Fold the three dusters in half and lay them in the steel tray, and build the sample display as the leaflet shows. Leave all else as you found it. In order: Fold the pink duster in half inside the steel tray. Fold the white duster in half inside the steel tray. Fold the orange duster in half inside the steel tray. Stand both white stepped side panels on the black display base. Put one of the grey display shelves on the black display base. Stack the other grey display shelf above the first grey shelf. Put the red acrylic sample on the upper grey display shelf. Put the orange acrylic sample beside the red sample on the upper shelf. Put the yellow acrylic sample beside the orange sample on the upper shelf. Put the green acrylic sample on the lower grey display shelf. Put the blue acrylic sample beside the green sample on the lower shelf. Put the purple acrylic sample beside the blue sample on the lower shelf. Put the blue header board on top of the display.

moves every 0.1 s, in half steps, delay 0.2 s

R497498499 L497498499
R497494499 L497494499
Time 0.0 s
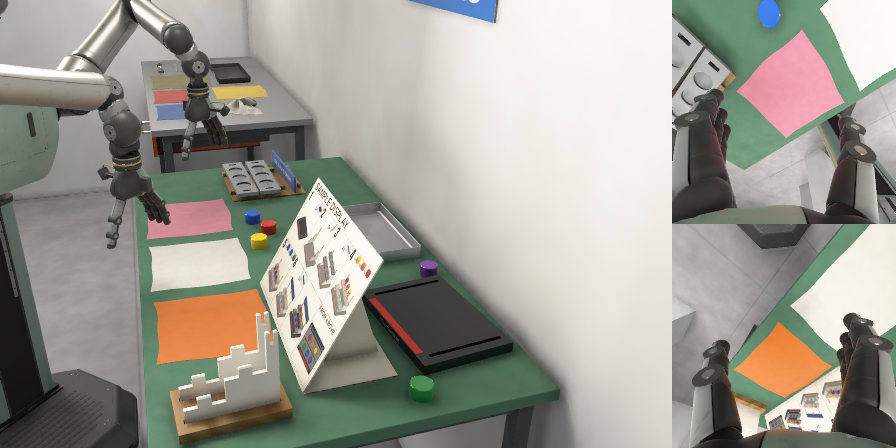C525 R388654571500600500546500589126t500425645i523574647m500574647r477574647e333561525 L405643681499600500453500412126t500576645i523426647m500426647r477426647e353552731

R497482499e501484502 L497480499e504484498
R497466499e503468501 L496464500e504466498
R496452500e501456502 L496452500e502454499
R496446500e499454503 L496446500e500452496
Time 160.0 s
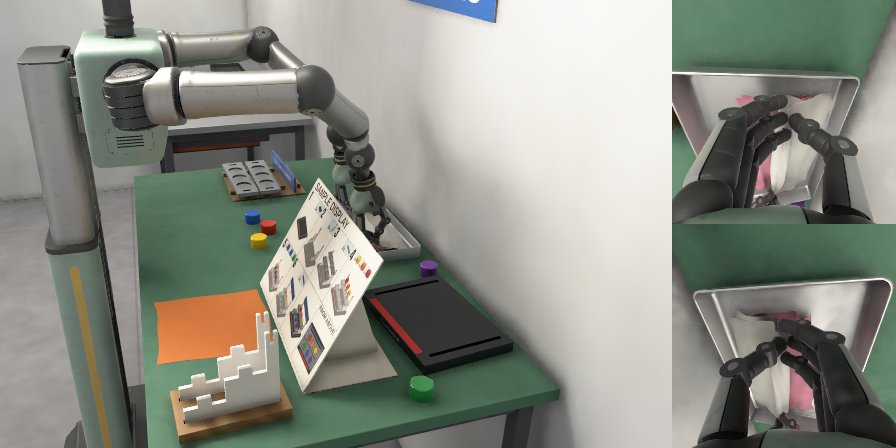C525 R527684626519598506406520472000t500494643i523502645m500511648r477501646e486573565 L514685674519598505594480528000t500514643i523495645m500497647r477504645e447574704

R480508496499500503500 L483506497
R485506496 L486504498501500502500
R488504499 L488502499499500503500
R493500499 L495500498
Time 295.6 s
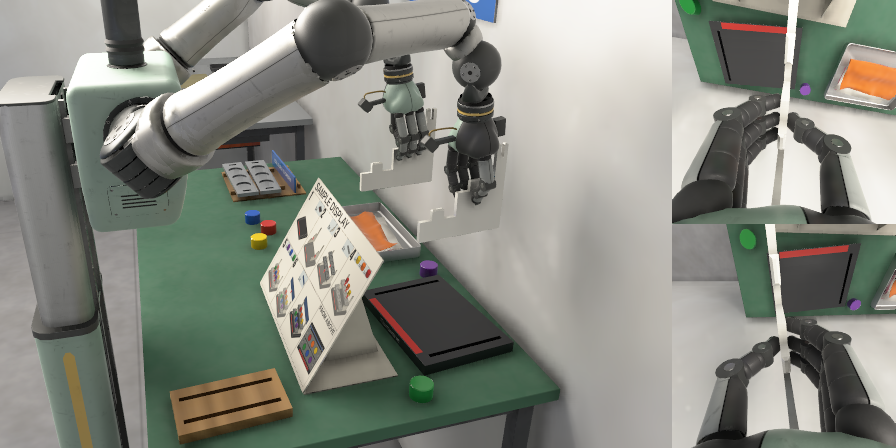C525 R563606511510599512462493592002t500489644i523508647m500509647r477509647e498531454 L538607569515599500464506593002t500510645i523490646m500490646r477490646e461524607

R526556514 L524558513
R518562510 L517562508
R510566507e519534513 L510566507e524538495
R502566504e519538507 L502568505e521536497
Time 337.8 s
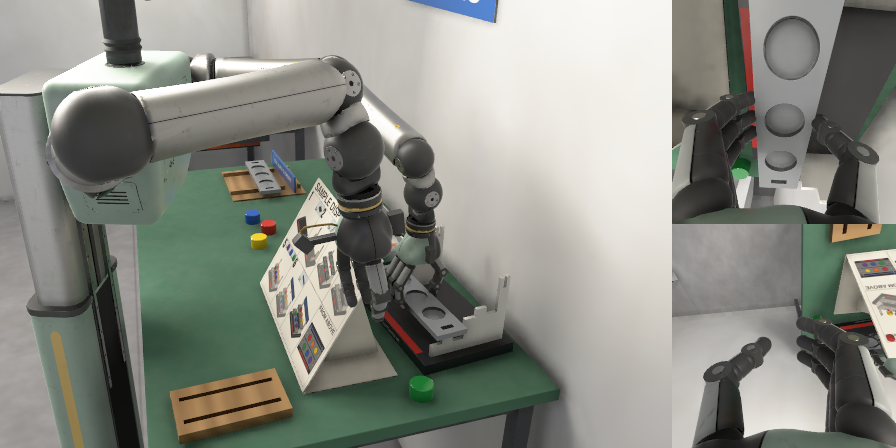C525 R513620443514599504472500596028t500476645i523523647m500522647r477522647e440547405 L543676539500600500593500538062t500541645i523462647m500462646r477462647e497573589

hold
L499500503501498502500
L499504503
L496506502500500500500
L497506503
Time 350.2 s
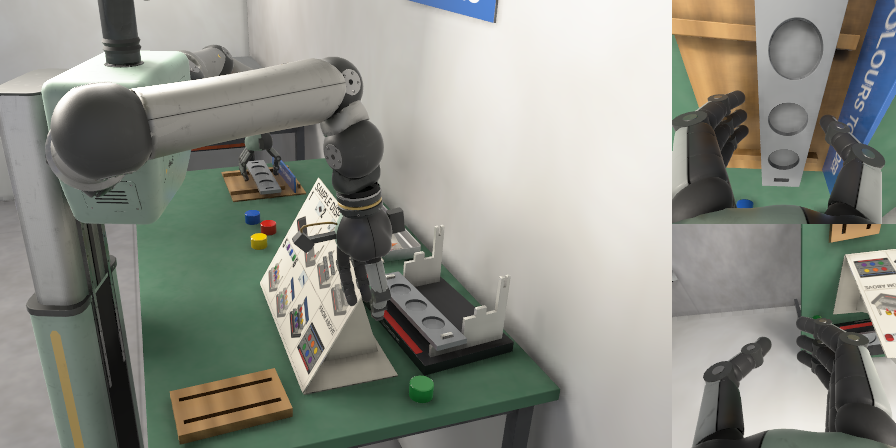C525 R513619443514599504472500596028t500476645i523523647m500522647r477522647e440547405 L437689752500600500596500529086t500553645i523449647m500449647r477449647e418584684

hold
hold
L500498500t500496500i500504500m500503500r500503500
L502498499t500495500i500505500m500505500r500504500
L502498499t500495500i500505500
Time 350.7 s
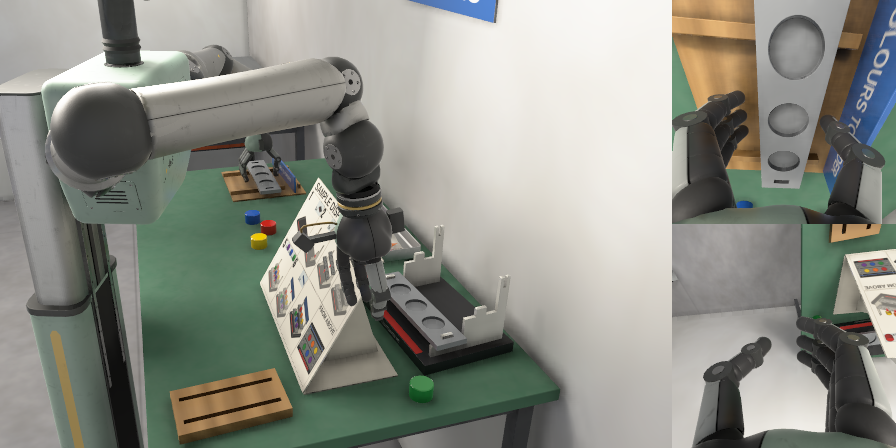C525 R513619443514599504472500596028t500476645i523523647m500522647r477522647e440547405 L438689751500600500596500529086t500553645i523449647m500449647r477449647e418584684

L503496501i500505500m500505500r500504500
Li500503500r500504500
hold
Lt500502500r500500499
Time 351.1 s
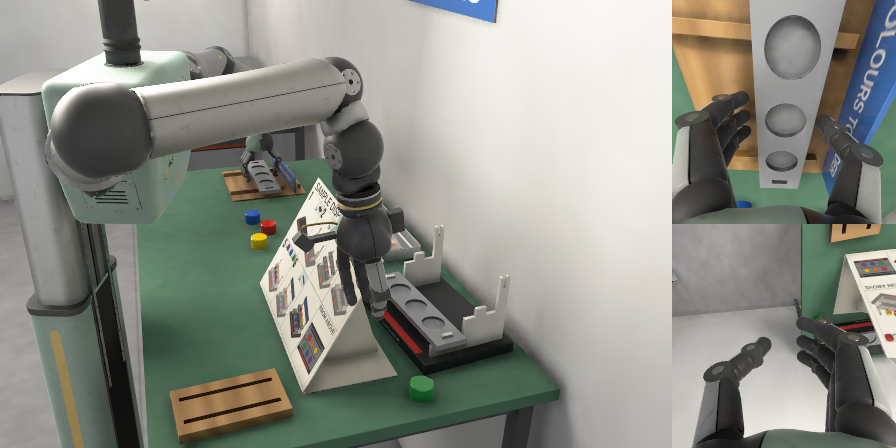C525 R513619443514599504472500596028t500476645i523523647m500522647r477522647e440547405 L438689752500600500596500529077t500548645i523454647m500453647r477452647e419585683

Lt500496500i500504500m500503500r500502500
Lt500499500i500502500m500502500
Lt500496500i500505500m500505500r500505500
Lt500496500i500505500m500505500r500505500
Lt500495500i500505500m500505500r500505500
Lt500495500i500505500m500505500r500505500
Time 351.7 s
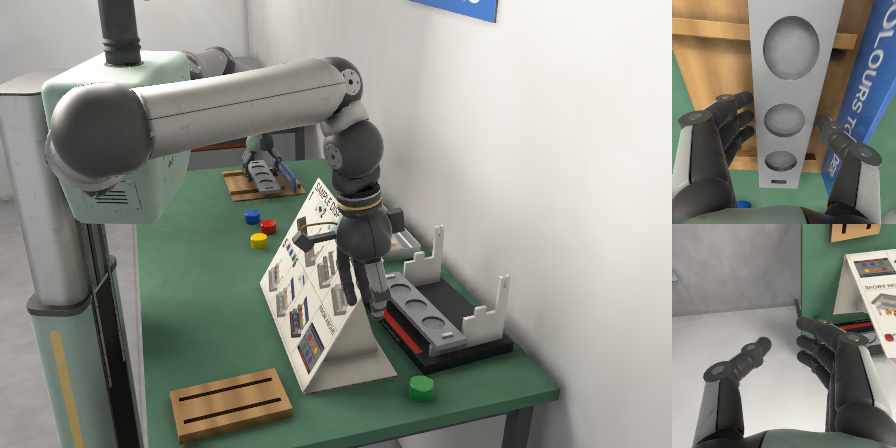C525 R513619443514599504472500596028t500476645i523523647m500522647r477522647e440547405 L439689752500600500596500529071t500547645i523458647m500457647r477457647e419585683

Lt500501500i500499500m500501500r500505500
Lt500496500i500502500m500502500r500502500
Lt500486498i500506499m500506499r500506499
Lt500476496i500512498m500511498r500510498
Lt500474495i500513498m500513498r500512498
Lt500474495i500514498m500514498r500514498
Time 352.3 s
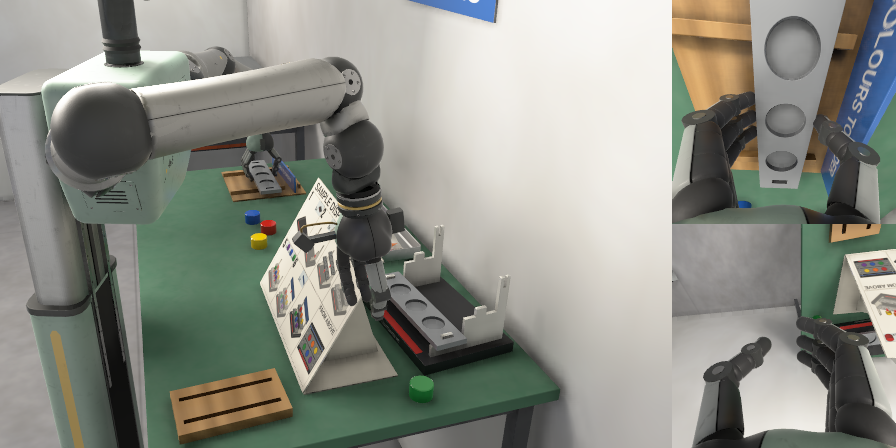C525 R513619443514599504472500596028t500476645i523523647m500522647r477522647e440547405 L439690752500600500596500529063t500543645i523462646m500462647r477462646e419585683

hold
Li500514498
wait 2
L498494496
L498490496
L497486497
L495482498
L494476496
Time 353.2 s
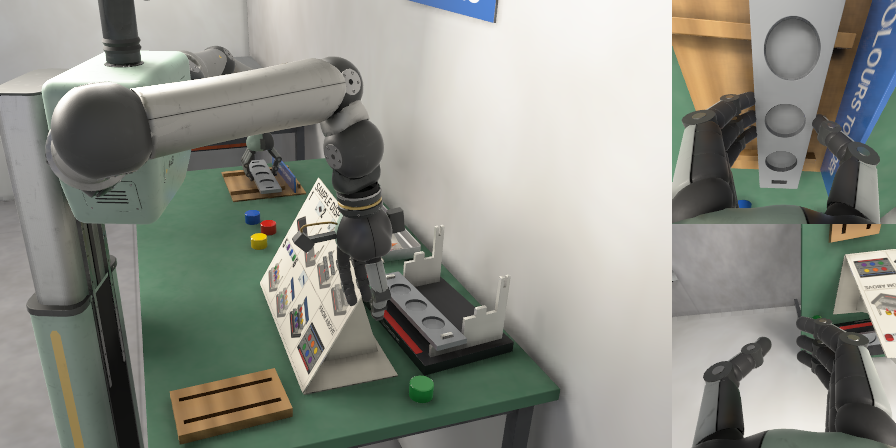C525 R513619443514599504472500596028t500476645i523523647m500522647r477522647e440547405 L439689752500600500596500529062t500542645i523462646m500462646r477462646e419585683

L492470493
L489464490
L489464490
L490470492500500500500
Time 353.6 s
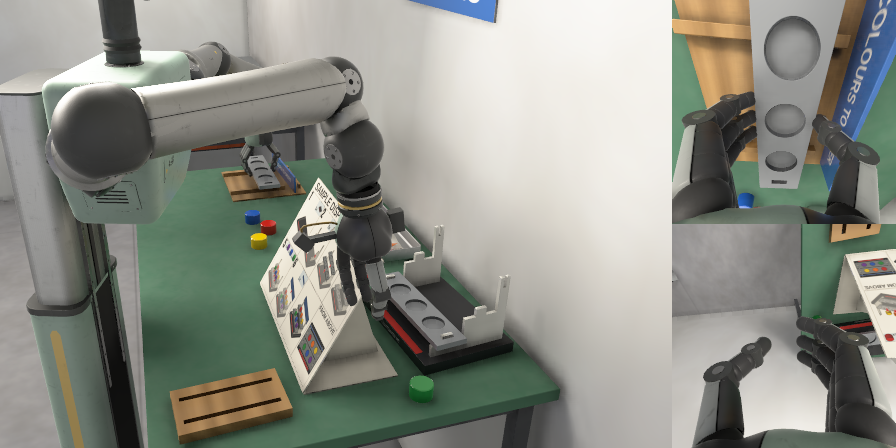C525 R513619443514599504472500596028t500476645i523523647m500522647r477522647e440547405 L438684751500600500596500529062t500542645i523462646m500462646r477462646e416582684

L492480493
L496488495
L498494496
hold
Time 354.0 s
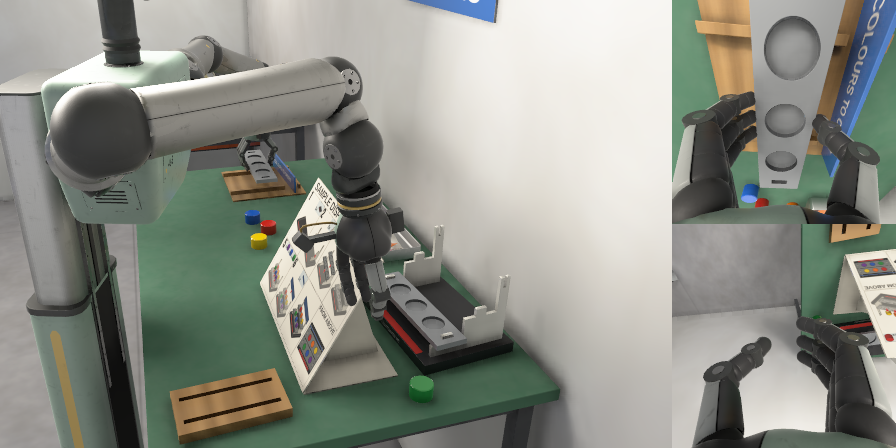C525 R513619443514599504472500596028t500476645i523523647m500522647r477522647e440547405 L436679750500600500596500529062t500542645i523462646m500462646r477462646e411578684

hold
L498496490
L498496477
L500494461
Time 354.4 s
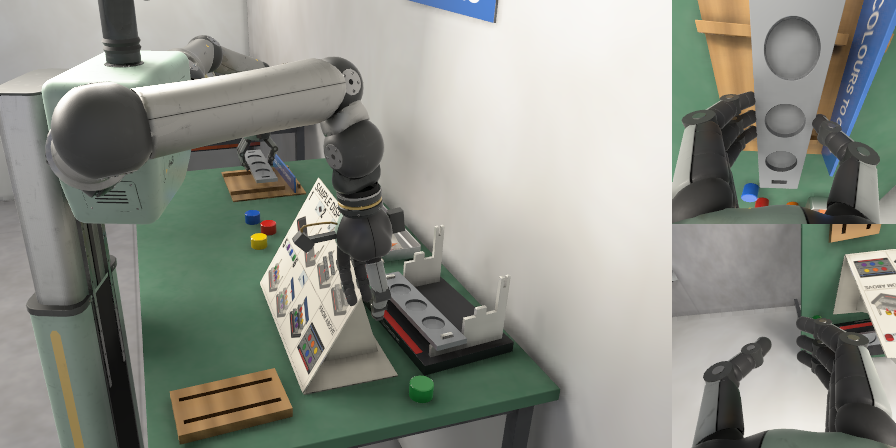C525 R513619443514599504472500596028t500476645i523523647m500522647r477522647e440547405 L436679750500600500596500529062t500542645i523462646m500462646r477462646e411578684

L500494447500498500500
L500494432
L500494423
L503494420
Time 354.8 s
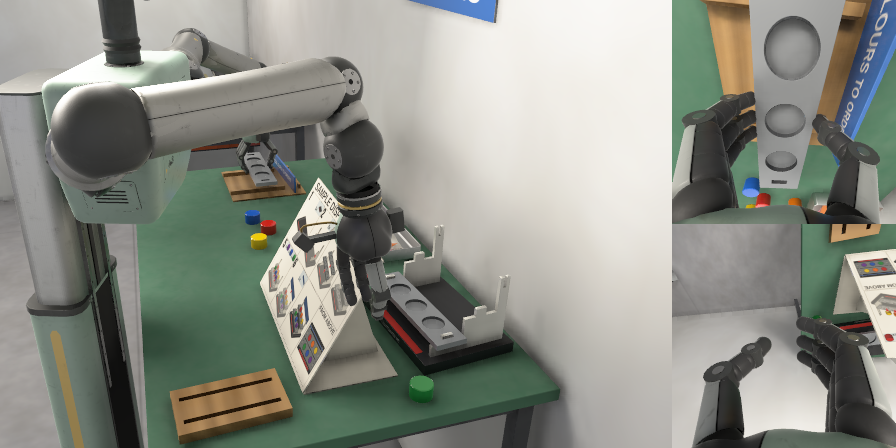C525 R513619443514599504472500596028t500476645i523523647m500522647r477522647e440547405 L436679741500600500595500530062t500542645i523462646m500462646r477462646e402573684

L508496422499498498500e458490490
L520496423e468498493
L529494423500498500500
L540494420
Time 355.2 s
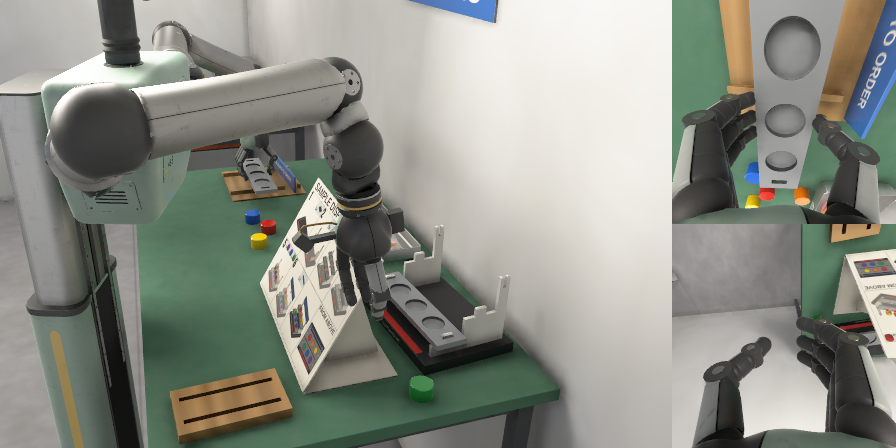C525 R513620443514599504472500596028t500476645i523523647m500522647r477522647e440547405 L438678724500600500595500531062t500542645i523462646m500462646r477462646e390568681

L547494421498498501500
L553494423497498499500
L555494424
L556494421500498500500e526518508
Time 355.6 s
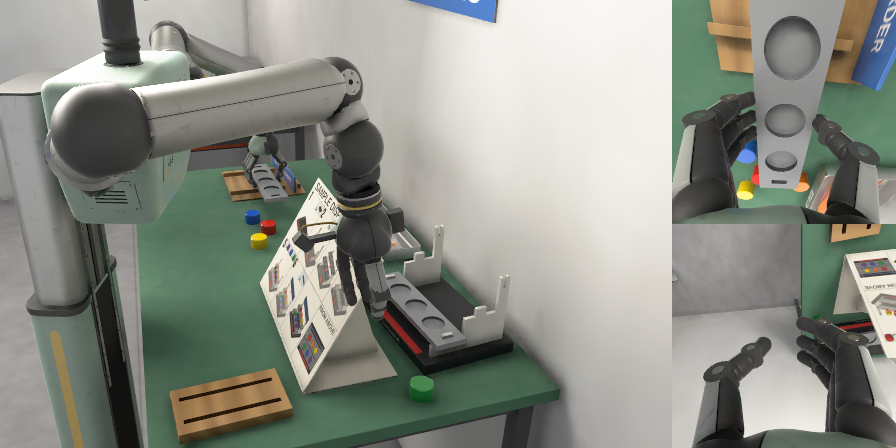C525 R513620443514599504472500596028t500476645i523523647m500522647r477522647e440547405 L448678707500600500595500532062t500542645i523462646m500462646r477462646e389568681

L555494422500498500500
L555494424
L554492425498498501500
L557488423
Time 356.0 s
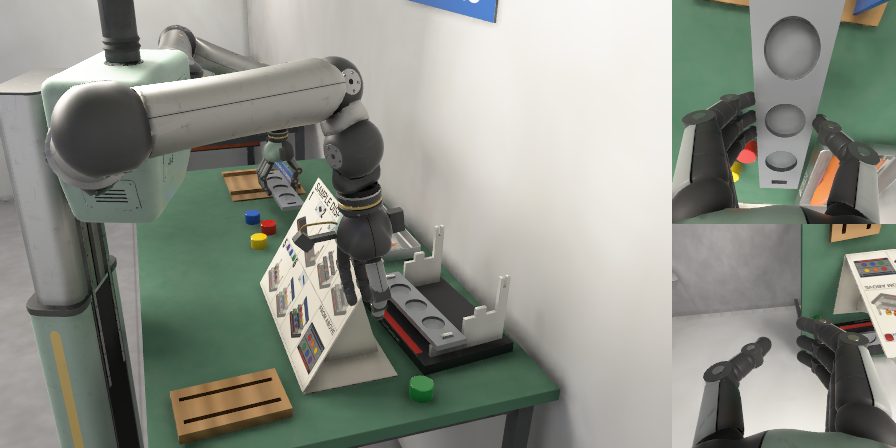C525 R513619443514599504472500596028t500476645i523523647m500522647r477522647e440546405 L459677693500600500594500533062t500542645i523462646m500462646r477462646e394571682

L561482426499498498500
L562476430
L563470431
L567466430
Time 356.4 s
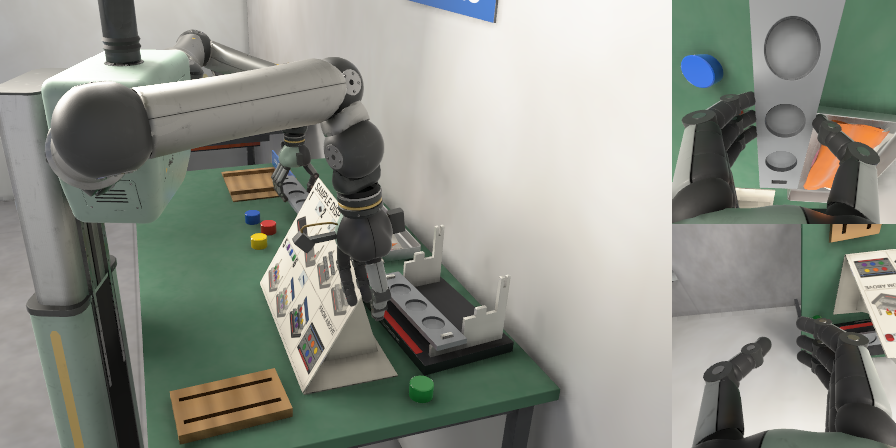C525 R513620443514599504472500596028t500476645i523523647m500522647r477522647e440546405 L473675675500600500594500534062t500542645i523462646m500462646r477462646e404574684

L564468433500498500500
L552474445
L537480461
L527482468
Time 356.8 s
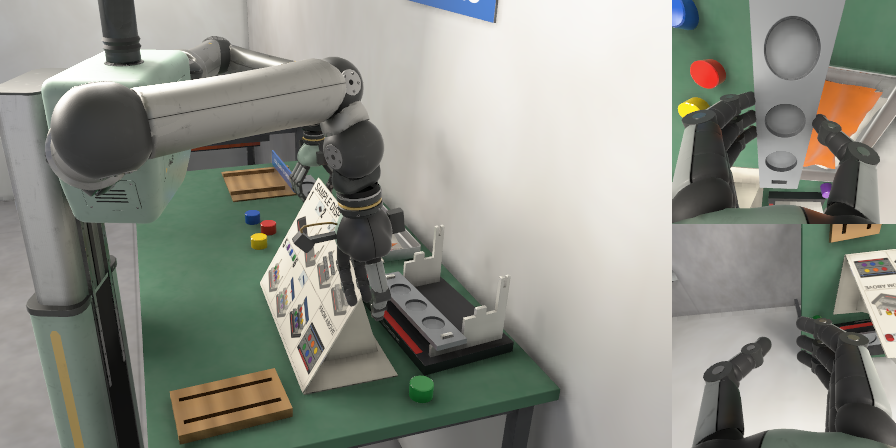C525 R513620443514599504472500596028t500476645i523523647m500522647r477522647e440546405 L487669661500600500594500535062t500542645i523462646m500462646r477462646e419578684

Re501500502 L525482469e541498492
Re501500502 L537480461e554486488
Re503500503 L556470446e577476480
L567464434500498500500e589472468
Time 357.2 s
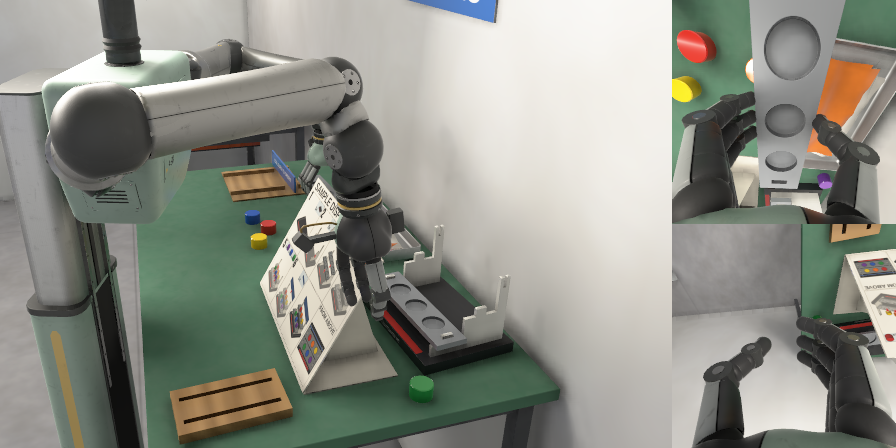C525 R513619443514599504472500596028t500476645i523523647m500522647r477522647e440546405 L493666655500600500594500535062t500542645i523462646m500462646r477462646e428580682

L566466428e589468464
L563470425e586458458
L557474423e580450454
L548480418e577448447
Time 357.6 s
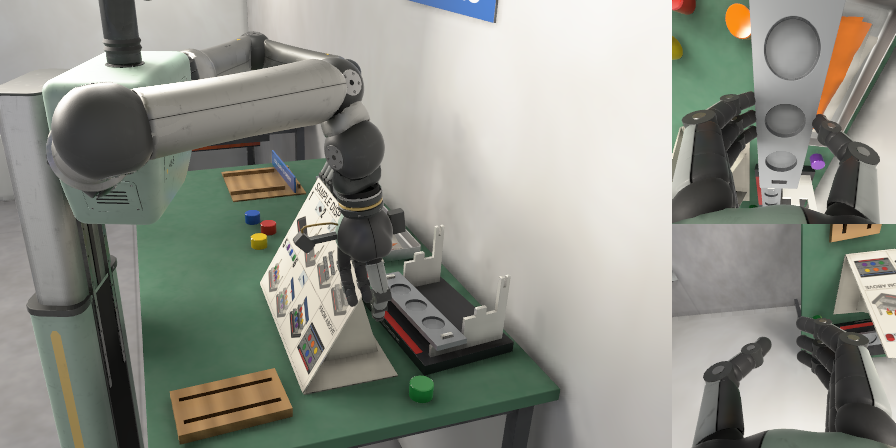C525 R514620443514599504472500596028t500476645i523523647m500522647r477522647e440546405 L509659640500600500593500536062t500542645i523462646m500462646r477462646e445574677

L543486412e575454442
L540490409499498498500e571470439
L535494407e567486439
L533496404e568478427
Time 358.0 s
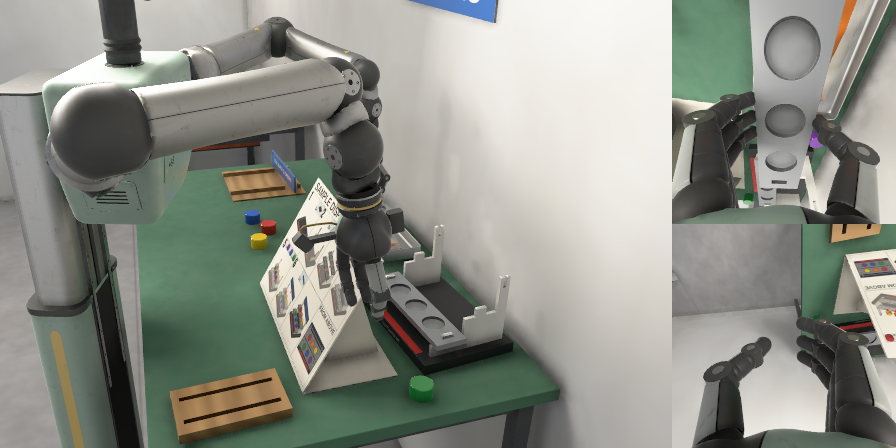C525 R513620443514599504472500596028t500476645i523523647m500522647r477522647e440547405 L519656622500600500593500536062t500542645i523462646m500462646r477462646e462563666

L535498407e565474420
L535494407e560486420
L534494405e556496420
L533496408e549498420
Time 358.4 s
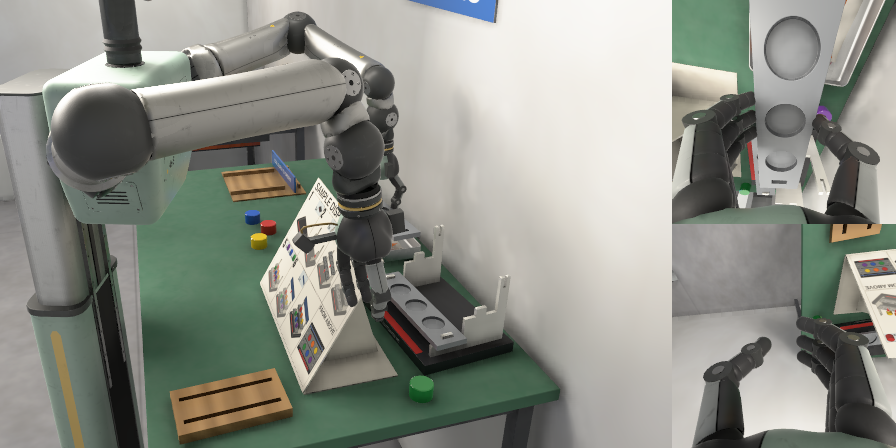C525 R513620443514599504472500596028t500476645i523523647m500522647r477522647e440547405 L528656602500600500593500537062t500542645i523462646m500462646r477462646e476558651

L535496407
L534496410501498497500
L532496406
L534496410
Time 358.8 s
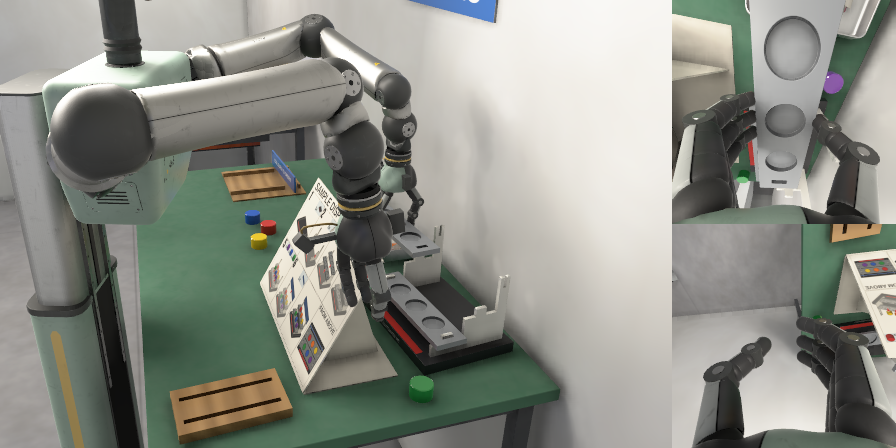C525 R513620443514599504472500596028t500476645i523523647m500522647r477522647e440546405 L536656582500600500593500537062t500542645i523462646m500462646r477462646e486558634

L533498414
L537500422
L538502430
L540504442
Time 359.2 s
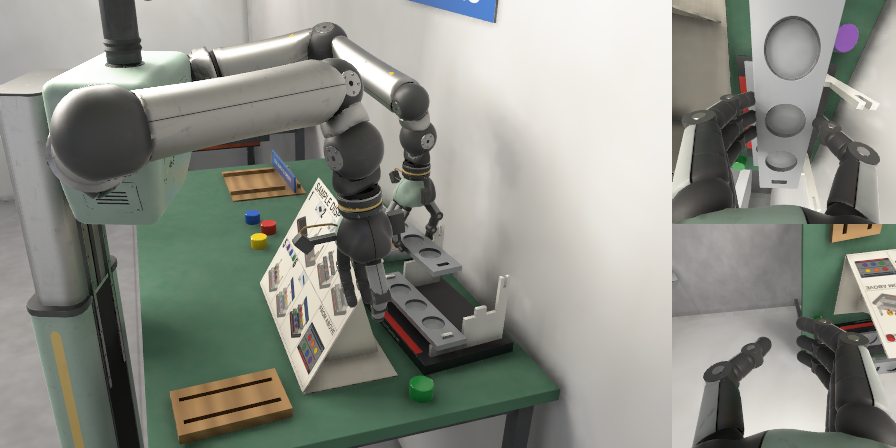C525 R513620443514599504472500596028t500476645i523523647m500522647r477522647e439547405 L544656562501600501593499538062t500542645i523462646m500462646r477462646e494559615

L539506451
L538512458
L534514469
L527518477
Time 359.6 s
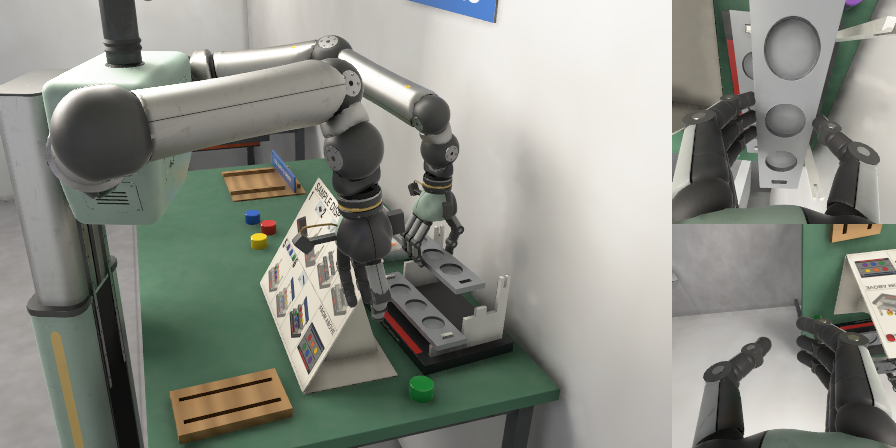C525 R513620443514599504472500596028t500476645i523523647m500522647r477522647e439546405 L552657550501600501593499538062t500542645i523462646m500462646r477462646e496563596

L519518489
L510516498
L505510502
L500506504
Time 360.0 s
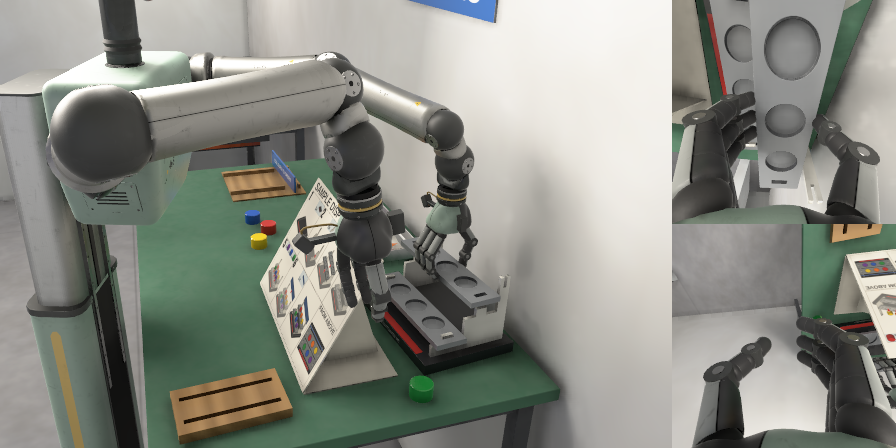C525 R513620442514599504472500596028t500476645i523523647m500522647r477522647e439546405 L559662544501600501593499538062t500542645i523462646m500462646r477462646e496570582

hold
hold
hold
hold
hold
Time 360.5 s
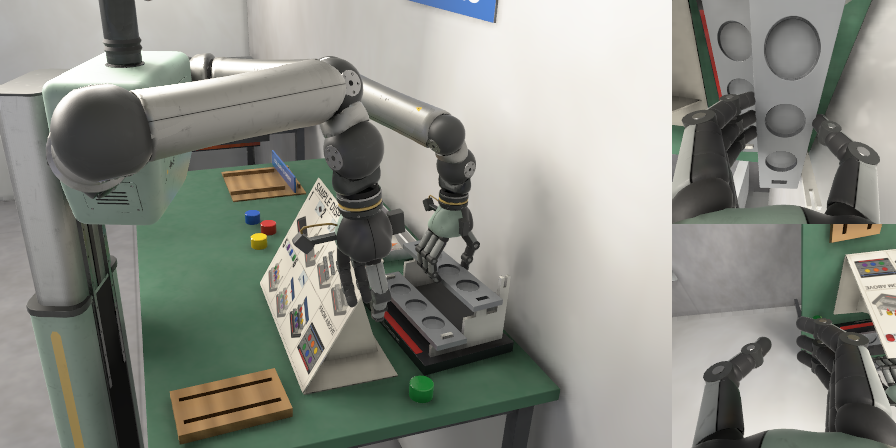C525 R513620443514599504472500596028t500476645i523523647m500522647r477522647e439546405 L560664545501600501593499538062t500542645i523462646m500462646r477462646e496572580

L494496505
L493496508
hold
hold
hold
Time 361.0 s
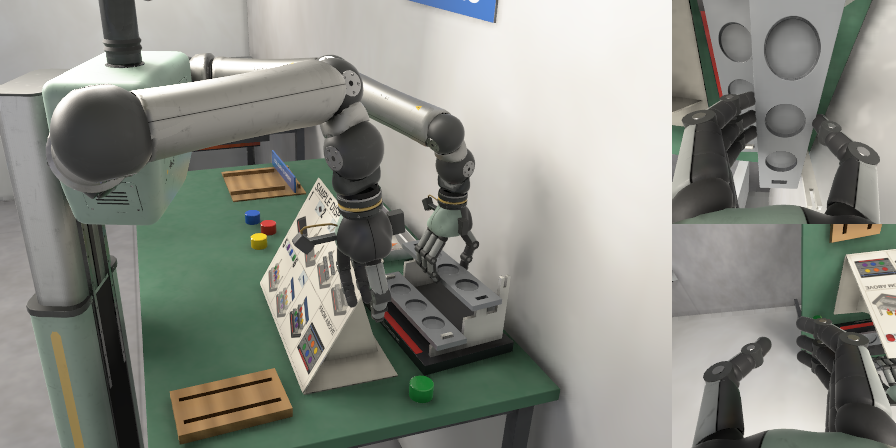C525 R513620443514599504472500596028t500476645i523523647m500522647r477522647e439546405 L560664545501600501593499538062t500542645i523462646m500462646r477462646e496571581

L497502503
L497506503501500502500
L498506505
L497504503499500503500
hold
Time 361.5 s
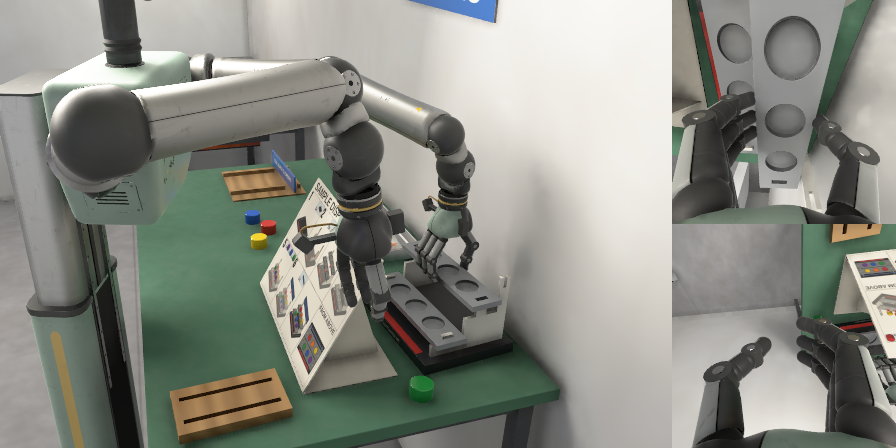C525 R513620443514599504472500596028t500476645i523523647m500522647r477522647e439546405 L560664545501600501593499538062t500542645i523462646m500462646r477462646e496572580

hold
L495496504
hold
hold
L495498504
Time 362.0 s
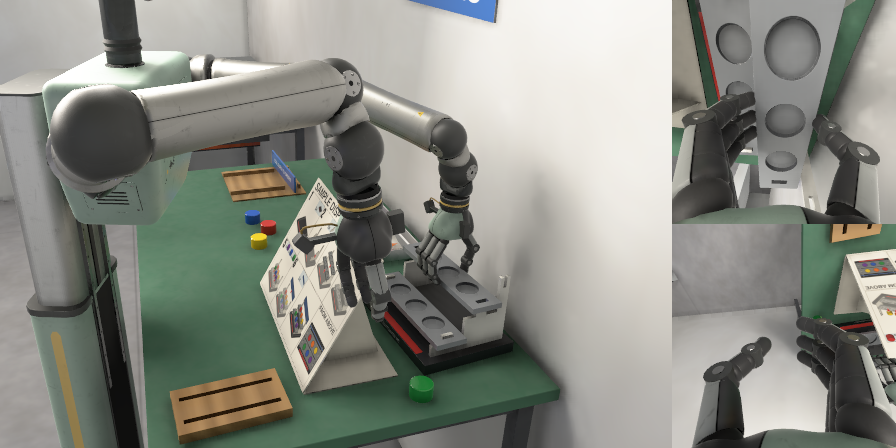C525 R513620443514599504472500596028t500476645i523523647m500522647r477522647e439546405 L560666545499600501593501538062t500542645i523462646m500462646r477462646e495574578

L494500505
L494504505
L495504502
L495506502
L495504502
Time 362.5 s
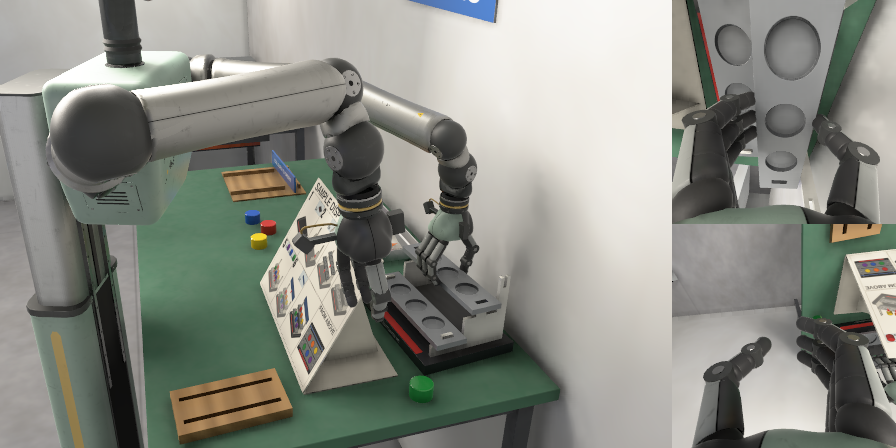C525 R513620443514599504472500596028t500476645i523523647m500522647r477522647e439546405 L560667546499600501593501538062t500542645i523462646m500462646r477462646e496574579

L495502504
hold
hold
L495496502
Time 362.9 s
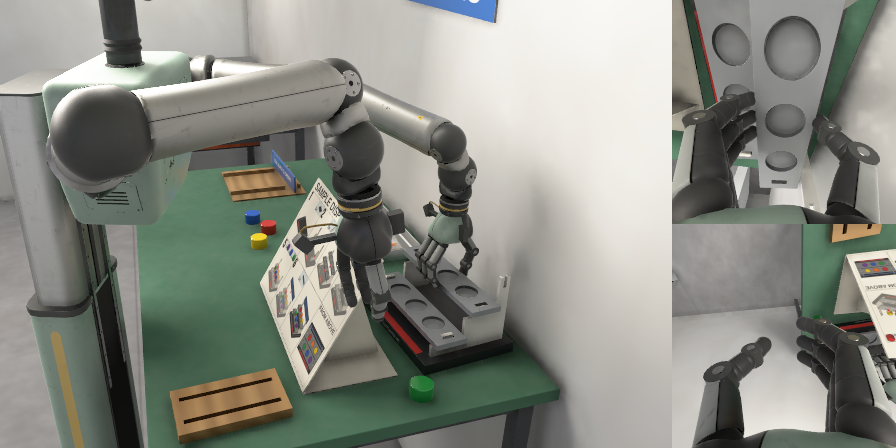C525 R513620443514599504472500596028t500476645i523523647m500522647r477522647e439546405 L560668546499600501593501538062t500542645i523462646m500462646r477462646e496575578

hold
L495500502
L495504502
L495506502
L495504504
L495504504
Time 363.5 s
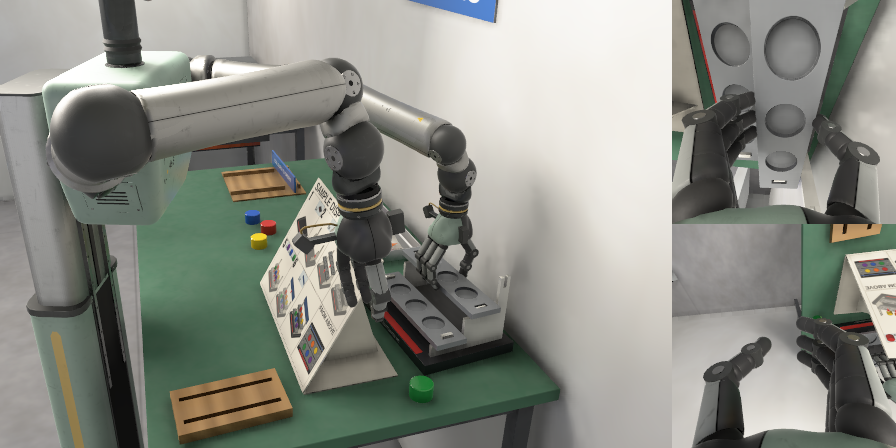C525 R513620443514599504472500596028t500476645i523523647m500522647r477522647e439546405 L560669546499600501593501538062t500542645i523462646m500462646r477462646e496575578

L495506504
L495506502
L495506502
hold
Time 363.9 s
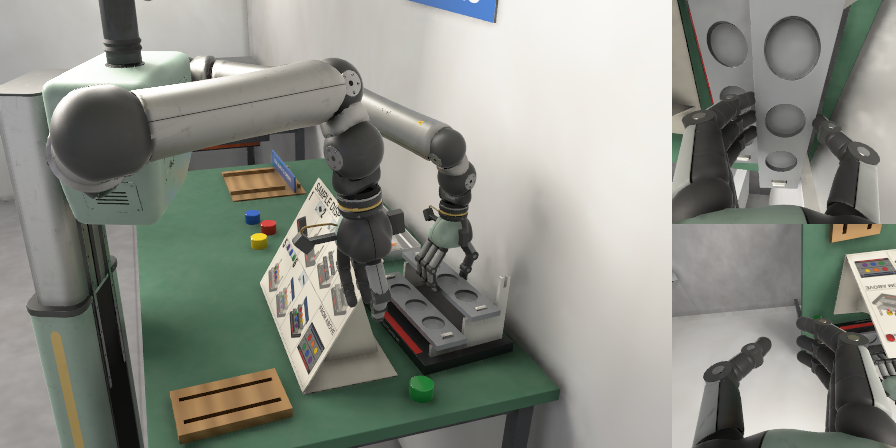C525 R513620443514599504472500596028t500476645i523523647m500522647r477522647e439546405 L560670546499600501593501538062t500542645i523462646m500462646r477462646e495577578

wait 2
Lt500480497i500511499m500511499r500510499
Lt500493500i500504500m500504500r500503500
Lt500501500i500499500m500499500r500499500
hold
Lt500501500i500499500m500499500r500499500
Li500499500m500499500r500499500
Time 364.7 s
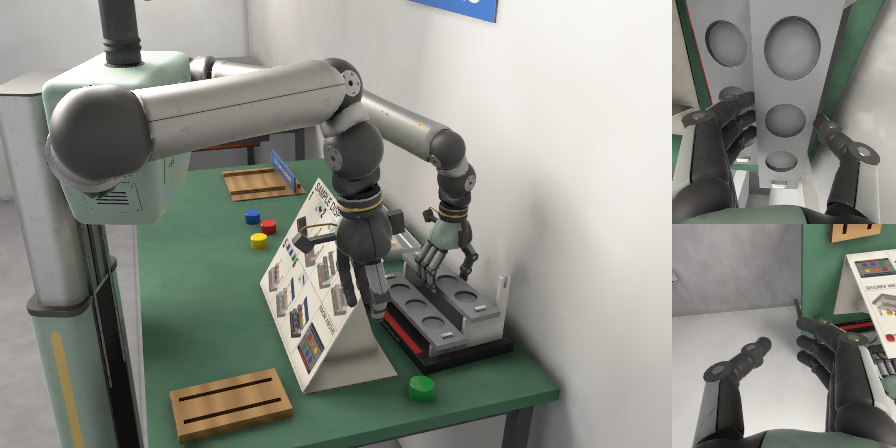C525 R513620443514599504472500596028t500476645i523523647m500522647r477522647e440546405 L560671546499600501593500538064t500543645i523461647m500461647r477461647e495577578

Lt500502500i500497500m500497500r500497500
Lt500506500i500493500m500493500r500493500
Lt500508500i500493500m500493500r500493500
Lt500505500
Lt500501500
hold
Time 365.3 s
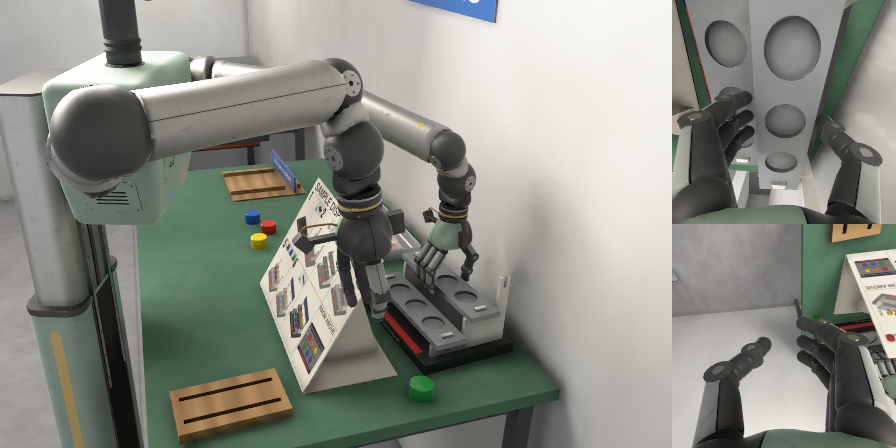C525 R513620443514599504472500596028t500476645i523523647m500522647r477522647e440546405 L560671546499600501593501538073t500547645i523456647m500456647r477456647e495577578

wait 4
L495496502
hold
L495496504
hold
hold
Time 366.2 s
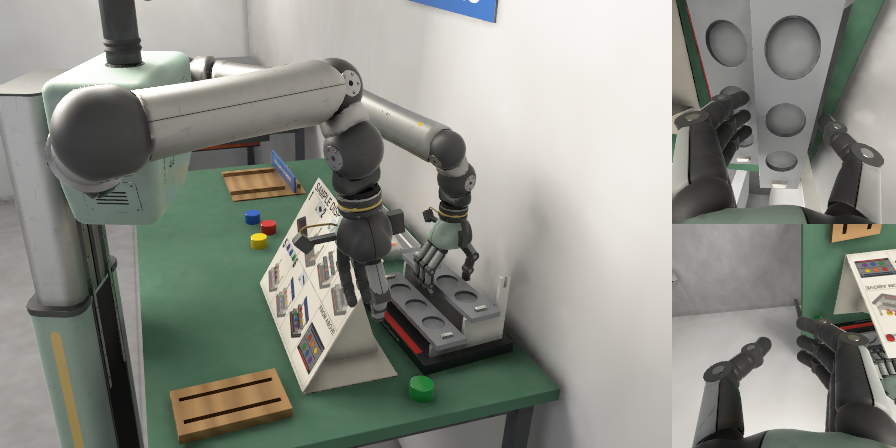C525 R513620443514599504472500596028t500476645i523523647m500522647r477522647e439546405 L560671546499600501593500538079t500550645i523453646m500453647r477453647e495577578

hold
L495488502
L495478502
L493466503
L493458503
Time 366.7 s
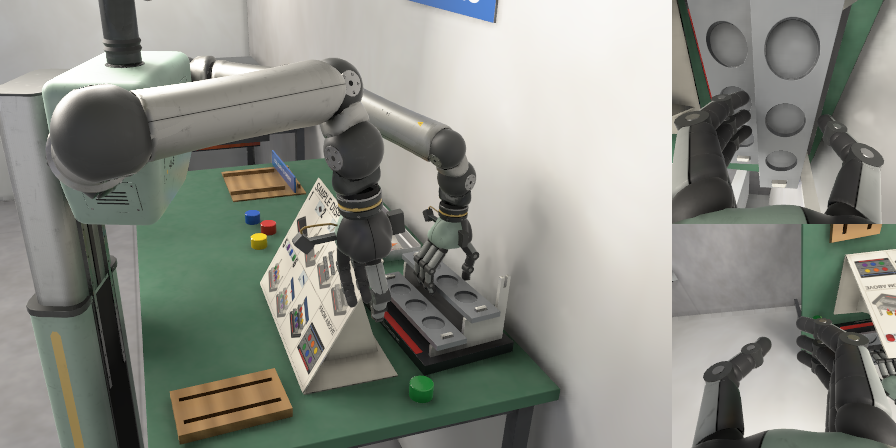C525 R513620443514599504472500596028t500476645i523523647m500522647r477522647e439546405 L560670546499600501593501538079t500550645i523453646m500453647r477453647e495577578

L490448507
L484446509
L481440511
L477442513
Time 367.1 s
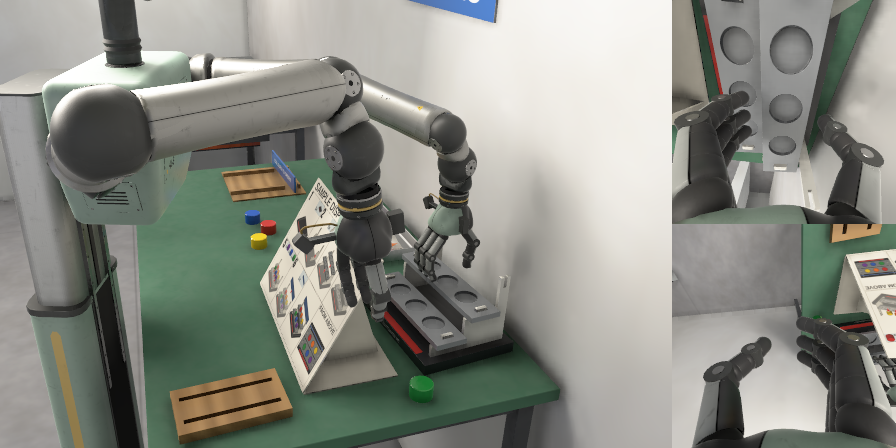C525 R513620443514599504472500596028t500476645i523523647m500522647r477522647e439546405 L560663546499600501593500538079t500550645i523453646m500453647r477453647e496571581

L480452514e497462521
L484466509e494468507
L492482506
L495494502
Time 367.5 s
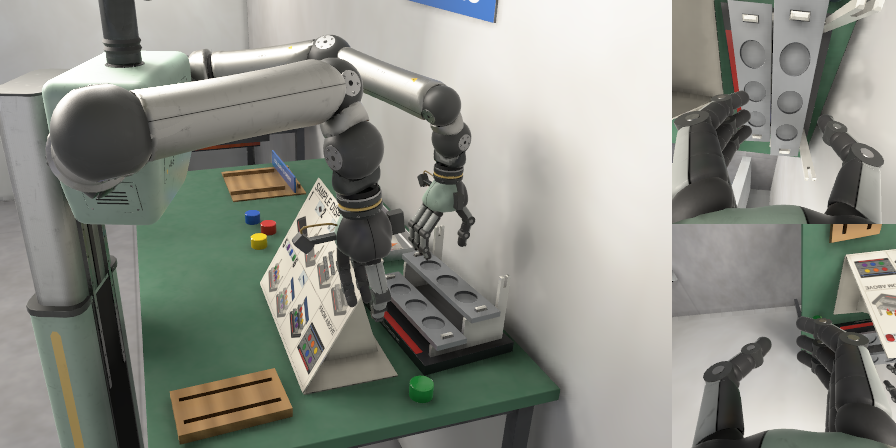C525 R513620443514599504472500596028t500476645i523523647m500522647r477522647e439546405 L556651548500600501593500538079t500550645i523453646m500453647r477453647e496561588

hold
L497498503
hold
hold
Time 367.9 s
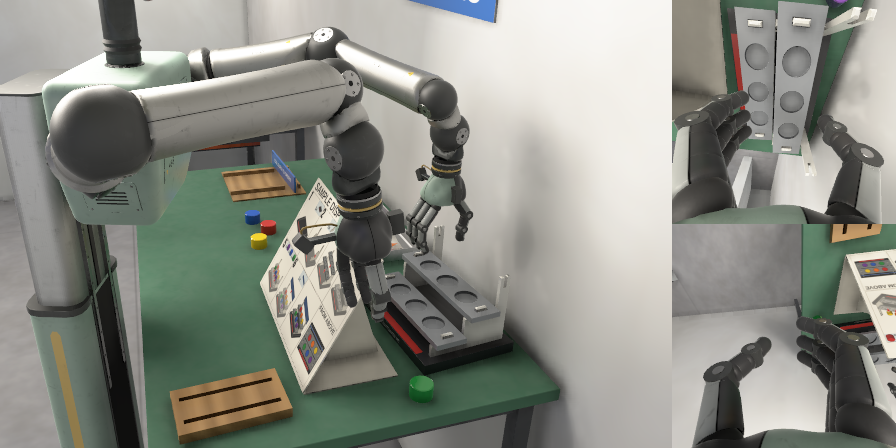C525 R513620442514599504472500596028t500476645i523523647m500522647r477522647e439547405 L555648548499600501593500538079t500550645i523453646m500453647r477453647e495558589

L492498512t500495500i500503500m500503500r500503500
L486498526t500493500
L477498546t500498500i500501500m500501500r500501500
L468498561t500499500i500501500m500501500r500501500
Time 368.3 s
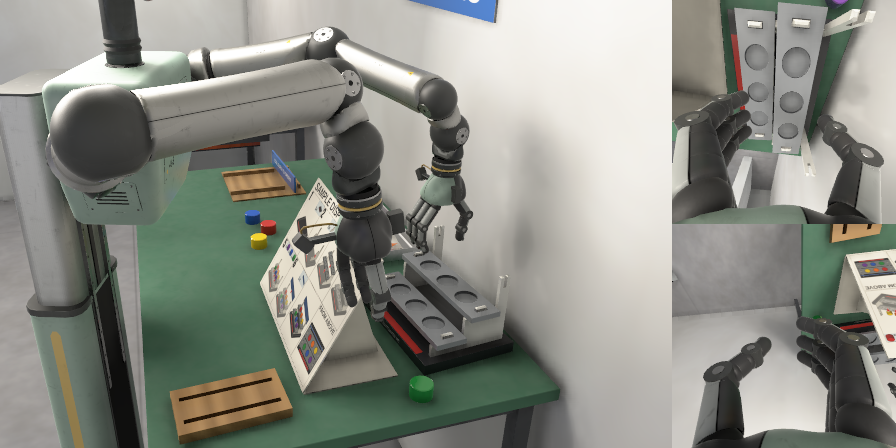C525 R513620443514599504472500596028t500476645i523523647m500522647r477522647e439546405 L555648549499600501593500538078t500549645i523453646m500453647r477453647e495558590

L461498577t500490500i500507500m500506500r500507500
L456498586500502500500t500499500i500501500m500501500r500501500
L455496589t500501500
L453498590i500498500r500498500
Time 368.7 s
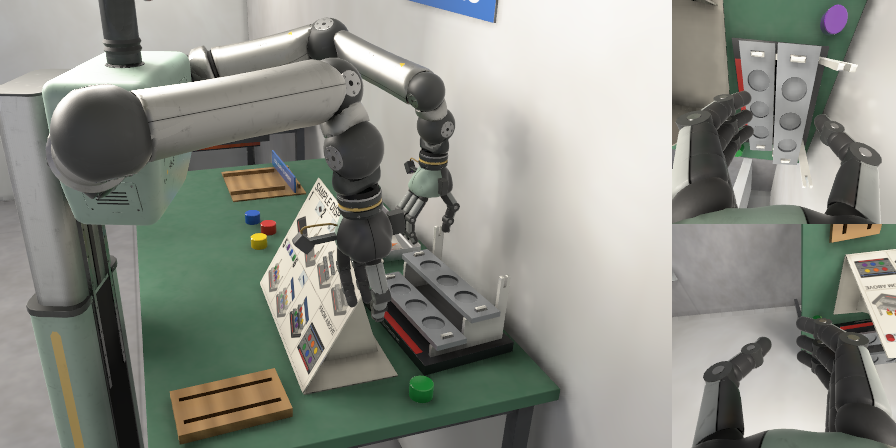C525 R513620443514599504472500596028t500476645i523523647m500522647r477522647e439547405 L549648561500600501593500538071t500545645i523456646m500456647r477456647e494555607

L453502585498500501500m500499500
L451506586e466498584
L448512583500502500500e461498579
L445520576
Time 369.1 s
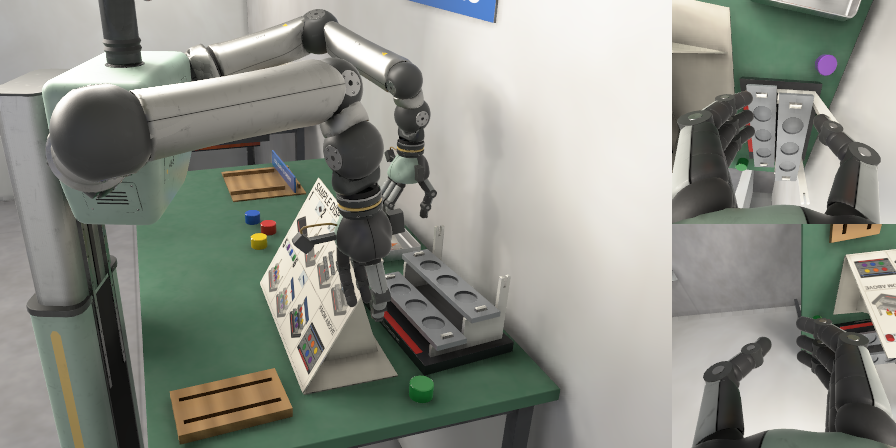C525 R513620443514599504472500596028t500476645i523523647m500522647r477522647e439547405 L539648580500600500593500537070t500545645i523457646m500456647r477457647e488554629

L439526574
L438530570
L438534570
L438534570
